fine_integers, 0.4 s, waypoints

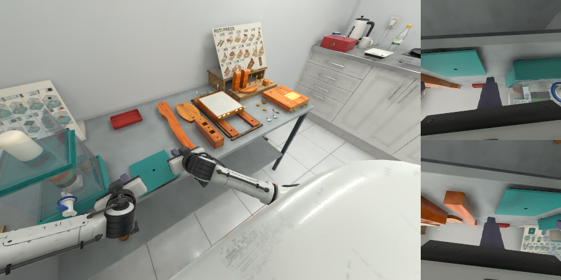R 574 -133 60, 84 10 -53, -6 99 9, 0. L 562 76 58, 85 0 -53, -6 99 -9, 0. Base. Head -32 46. Camera 138 -43 574, 59 -37 -72, -53 -85 0
57372,-13250,6039,-114,21280,1293,0,56159,7591,5807,-1135,21235,-572,0,0,0,0,-5630,8068

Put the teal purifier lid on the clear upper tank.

57416,-13214,4301,-21,21277,1242,0,56275,7496,4073,-1085,21248,-601,46,9,1,0,-5601,8077
